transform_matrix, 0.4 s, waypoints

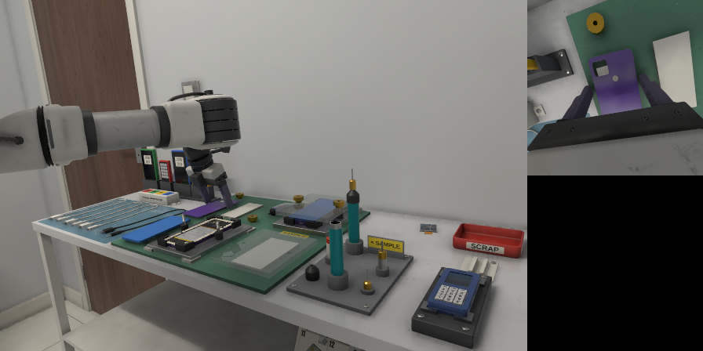R 871 56 877, 33 -7 -94, -21 -98 -1, 84. Base. Camera 11 -576 1169, 86 47 -21, 46 -88 -8
matrix: 0.920 -0.214 0.328 0.871 -0.203 -0.977 -0.066 0.056 0.334 -0.005 -0.942 0.877; gripper: 0.084
base: 0.000 0.000 0.000

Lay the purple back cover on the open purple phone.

matrix: 0.920 -0.214 0.330 0.871 -0.203 -0.977 -0.067 0.056 0.336 -0.005 -0.942 0.877; gripper: 0.044
